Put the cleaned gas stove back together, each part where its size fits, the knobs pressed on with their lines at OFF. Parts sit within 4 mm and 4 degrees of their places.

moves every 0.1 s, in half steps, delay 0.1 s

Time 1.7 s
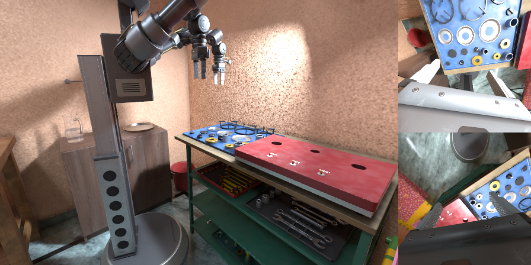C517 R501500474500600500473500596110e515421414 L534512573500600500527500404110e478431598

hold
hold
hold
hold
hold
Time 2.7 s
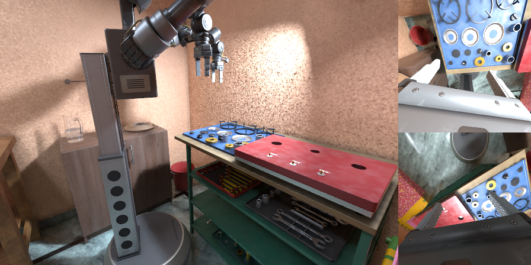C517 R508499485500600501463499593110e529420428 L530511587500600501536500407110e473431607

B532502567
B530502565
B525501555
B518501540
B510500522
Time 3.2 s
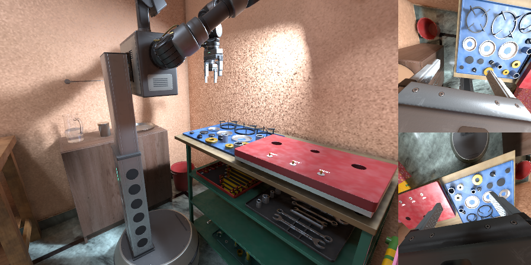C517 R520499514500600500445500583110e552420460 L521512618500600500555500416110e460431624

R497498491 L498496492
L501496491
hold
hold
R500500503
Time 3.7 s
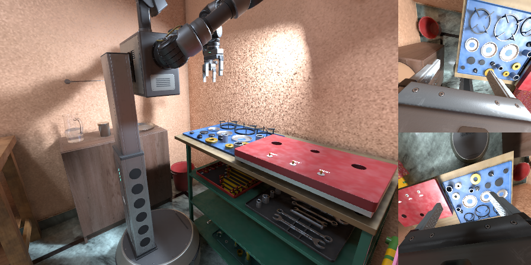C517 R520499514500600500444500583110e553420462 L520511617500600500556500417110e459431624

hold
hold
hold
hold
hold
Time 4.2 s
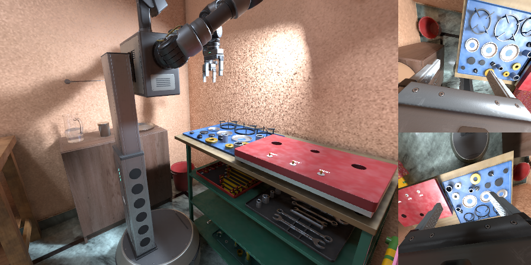C517 R520499514500600500444500583110e553420462 L520511618500600500556500417110e459431624

hold
R510520510500512500500e501504506
R523542516499526502489e502506514
R539570525499554502500e504510522
R548584529500578500475e514528532
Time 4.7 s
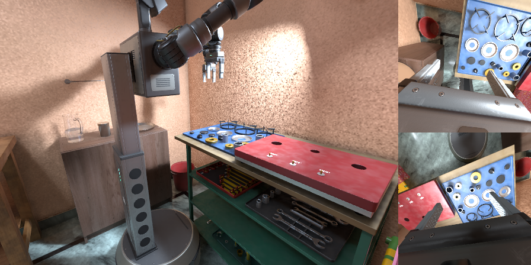C517 R523504516500600500453500588110e553421463 L520511618500600500556500417110e459431624

R550588530501596498500e524548536
R545582529501600498476e529560535
R542576527500602500500e527560531
R539570525500602500488
R537566524500600500500
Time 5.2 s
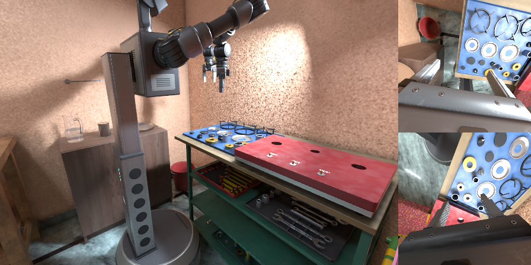C517 R534525523499600499536501593060e559434472 L520512618500600500556500417110e459431624

R536564522501600498488
R534562521500600497500
R534560521500602497488e512548521
R533560523500602500500e511548520
R533558523501600498489
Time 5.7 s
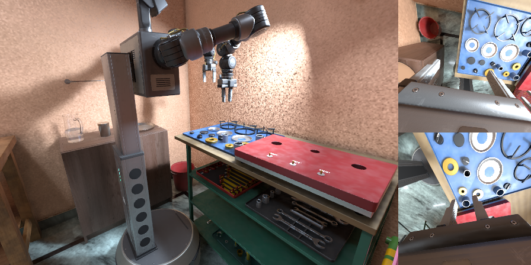C517 R542538528500600499590501544036e563444476 L520512618500600500556500417110e459431624

R531558522501600498500
R534560521501600498494
R534562521500600500500
R536562522500602500500
R536564522500602500500
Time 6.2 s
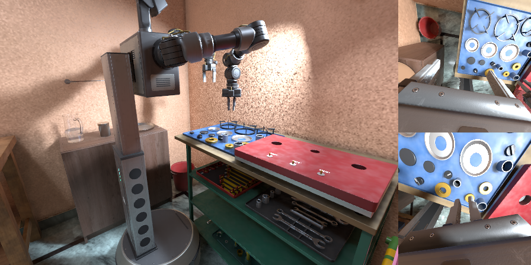C517 R551554534499600500590501457018e566460481 L520512618500600500556500417110e459431624

R537566524500600497500
R537570524500600497500e500558522
R539574527500600497500
R547582530501602498500
R550594533501596498500
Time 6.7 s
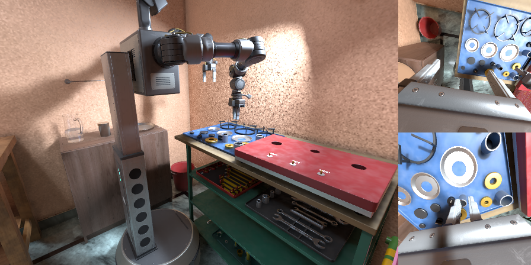C517 R559569539500600499537499407018e565472485 L520511618500600500556500417110e459430625

R556604534501576498500
R554608535501552498500
R538588526501526498500
R520560517
R507530507
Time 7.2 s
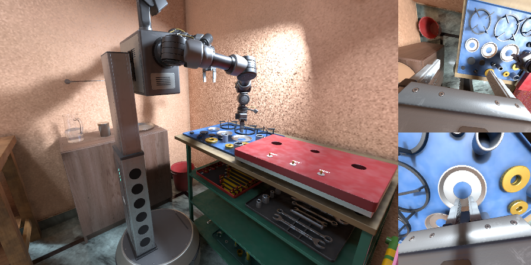C517 R570593547499600500490500401018e559493495 L520512618500600500556500417110e459430625

R504514501
R500504500
R500500500500500500500
hold
hold
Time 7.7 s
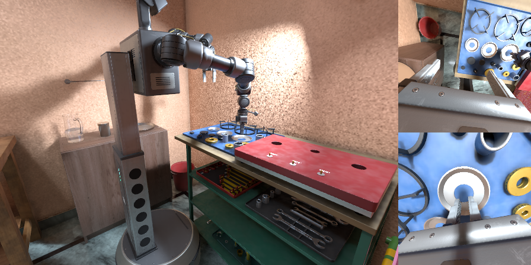C517 R571595547500600500490500401018e558494496 L520512618500600500556500417110e459430625

hold
hold
R502516501
R503534502
R502548501
R502548501
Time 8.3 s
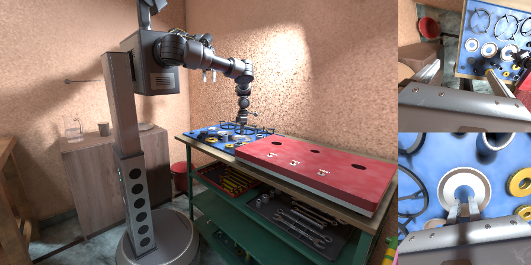C517 R571597547500600500490500401018e557496497 L520511618500600500556500417110e459430625

R500538500
R498524499501502498500
R501512498
R500506500500502500518
R500504500500500500500
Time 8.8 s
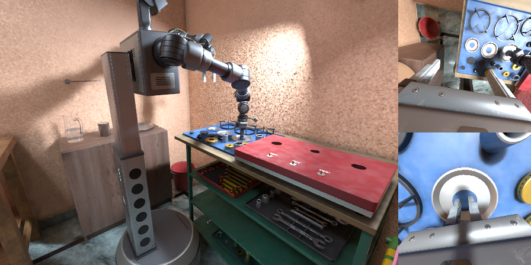C517 R571605547500600500489500401018e554502499 L520511618500600500556500417110e459430625

R500504500500498500500
hold
hold
hold
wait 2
R502482501
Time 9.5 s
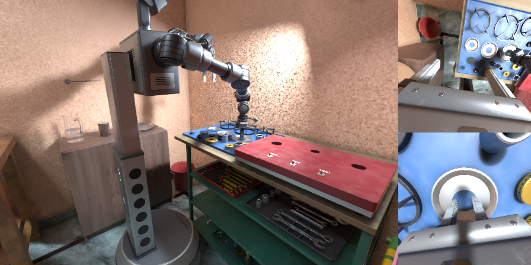C517 R571605547500600500490500401033e554502499 L520511618500600500556500417110e459430625

R502456497
R510418485
R517396465
R534404438
R547428411
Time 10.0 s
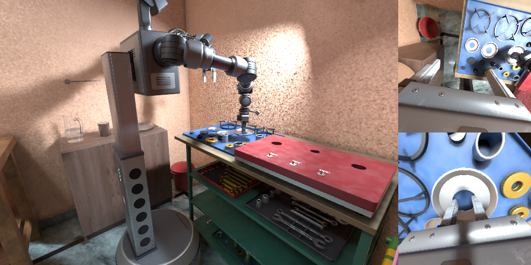C517 R574588542501600500490500401033e562490489 L520512618500600500556500417110e459430625

R562452387
R567462376e537458391
R569466370
R568466372
R568466372
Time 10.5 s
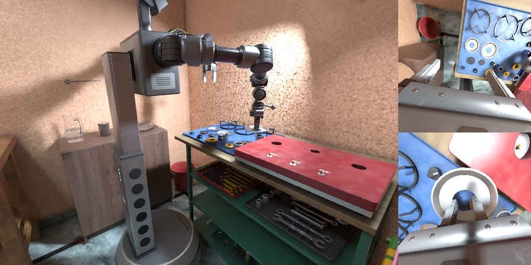C517 R590579514500600500490500401033e570481463 L520512618500600500556500417110e459430625

R568468372
R568468374
R566472378
R555486397
R541504421
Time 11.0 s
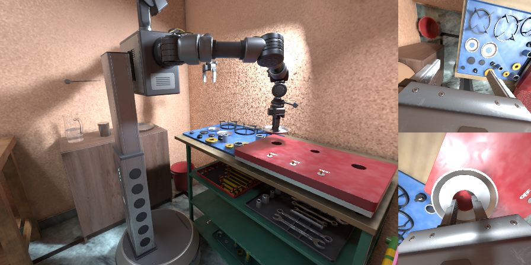C517 R605572485500600500490500401033e570476442 L520511618500600500556500417110e459430625

R524522456
R513528478
R503524495
R500514500
hold
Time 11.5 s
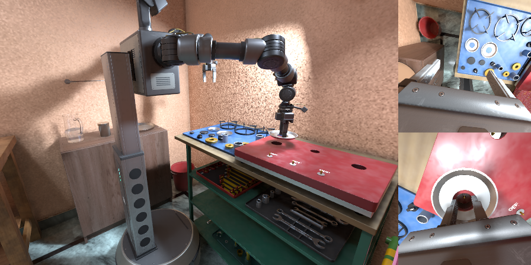C517 R608577479500600500490500401033e570479441 L520512618500600500556500417110e459430625

hold
hold
hold
hold
R493510503e500498503
R487522505
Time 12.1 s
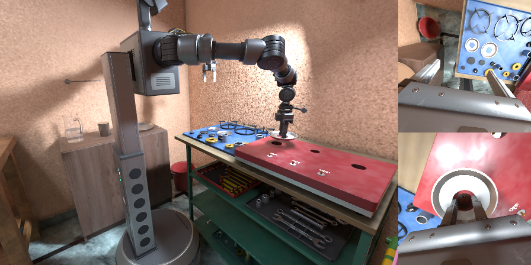C517 R608578479500600500490500401033e570479441 L520512618500600500556500417110e459430625

R480528508
R477530508
R479528510
R480528508
R487522505
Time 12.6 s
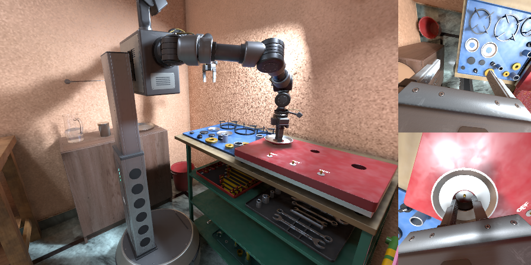C517 R604584481500600500490500401033e569482441 L520512618500600500556500417110e459430625

R493514503
R497508500
R500506500
hold
hold
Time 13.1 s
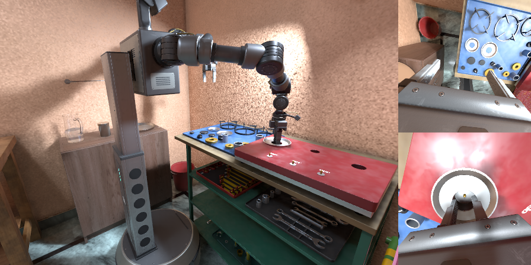C517 R603587481500600500490500401033e569484442 L520511618500600500556500417110e459430625

hold
R500500500500500500490
R500500500500500500490
R500500500500500500490
R500500500500500500490
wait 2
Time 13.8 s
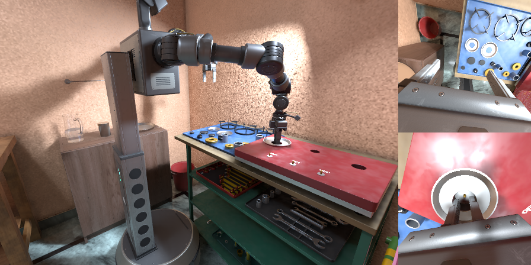C517 R603588481500600500490500401017e569484442 L520512618500600500556500417110e459430625

hold
hold
R497488500
R494468501
R479454505500500500508
R453456511
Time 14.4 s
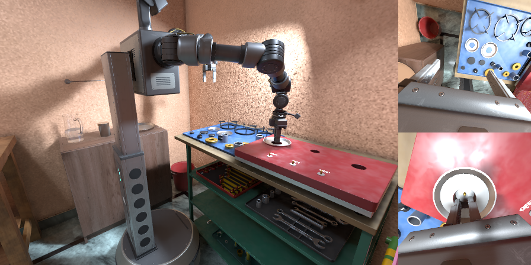C517 R601583481500600500490500401023e569481440 L520512618500600500556500417110e459430625

R420468520500500500532
R386484530
R367494537499500502533
R356498539e501502508
R362500538e504504522
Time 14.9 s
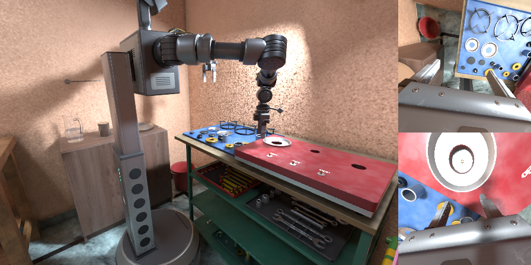C517 R576579488500600500490500401073e569480436 L520511618500600500556500417110e459430625

R369506533e504514532
R396514527e505518535
R433522516
R466522510
R488518504
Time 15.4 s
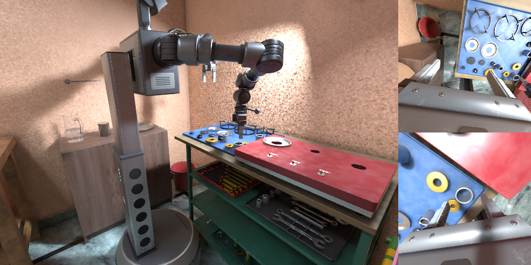C517 R555582494500600499490499401073e569483443 L520512618500600500556500417110e459430625

hold
hold
R498500499
hold
hold
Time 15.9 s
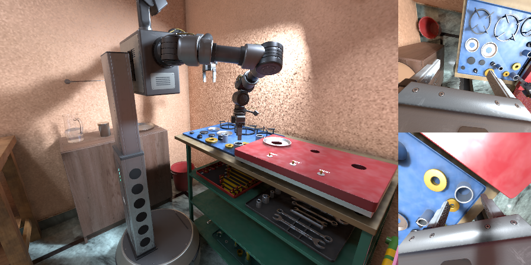C517 R554583494500600500490500401073e569484443 L520511618500600500556500417110e459430625

R502518501
R502534504
R500550503
R499550502503500500500
R498542499
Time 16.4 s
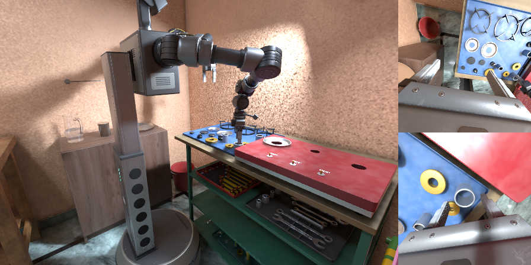C517 R554591494500600500490500401073e569490445 L520512618500600500556500417110e459430625

R500528500501500498470
R499514502
R499506502
hold
hold
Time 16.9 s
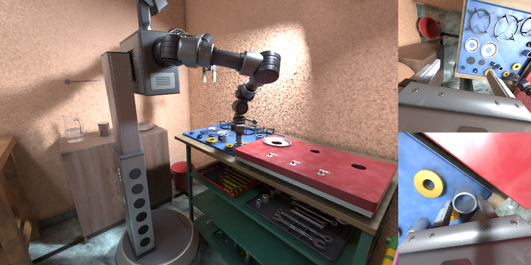C517 R554595494500600500490500401052e568492445 L520511618500600500556500417110e459430625

hold
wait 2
R501476498
R503448500
R513408499
R526386494e507420476
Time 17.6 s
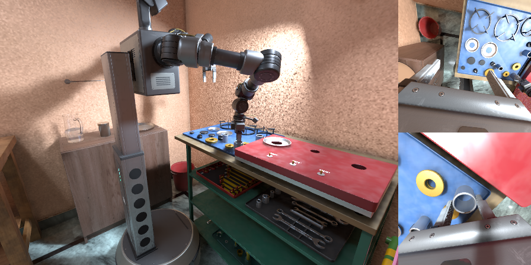C517 R555589494500600500490500401052e569487443 L520512618500600500556500417110e459430625

R555392485e502422465
R582418477e499436460
R613450467499500502500e494460459
R636470463e496474468
R647478461e500480483
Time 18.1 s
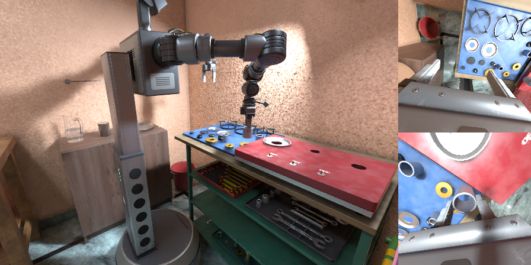C517 R569570490500600500490500401052e569475436 L519512618500600500556500417110e459431625

R642486460e503488500
R623496467e504494515
R593514475
R557528484
R527534492
